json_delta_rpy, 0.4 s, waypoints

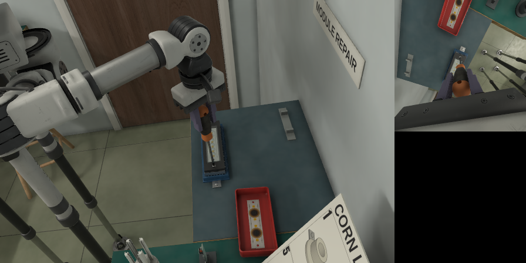R 548 -320 210, 0 1 -100, -98 -21 0, 31. Camera 358 -880 759, 20 69 -70, 89 -43 -16

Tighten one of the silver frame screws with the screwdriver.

{"arm": {"position": {"x": 2.1, "y": -0.9, "z": 0.9}, "rotation": {"roll": -0.2, "pitch": 0.3, "yaw": -47.2}, "grip": 0.20}}
